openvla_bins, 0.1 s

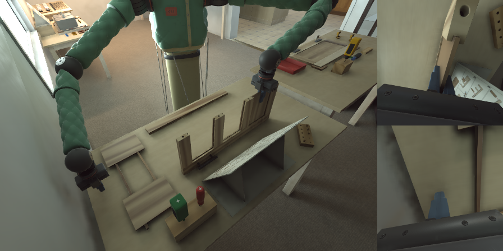R -380 274 821, 6 72 69, 80 -45 40, 0. L 360 -132 948, 6 72 69, 59 53 -61, 5. Base. Camera 782, -7 -72 -69

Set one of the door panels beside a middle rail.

128 128 128 128 128 128 0 128 128 128 128 128 128 69 128 128 128
